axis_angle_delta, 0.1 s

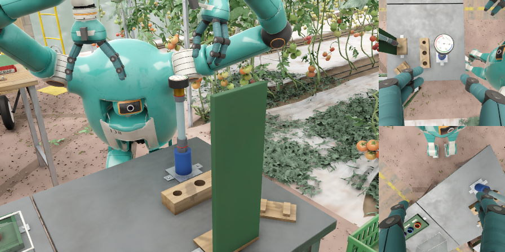R 371 -15 291, 0 0 -100, 0 100 0, 126, tips 0 -75 146, 12 74 147, -12 74 147. L 387 285 336, 16 -27 -95, -86 -51 0, 71, tips 0 45 145, 12 -44 147, -12 -43 146. Base. Camera 1272 258 542, -91 -2 -42, -1 100 -4

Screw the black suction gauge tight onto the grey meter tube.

right position: 0.0 0.0 0.0
left position: -1.4 2.5 0.1; rotation: -0.97 -0.26 -0.03 2.0; gripper: 7.2; thumb: 0.0 0.1 0.0; index: 0.0 -0.1 0.0; middle: 0.0 -0.1 0.0
base: 0.0 0.0 0.0
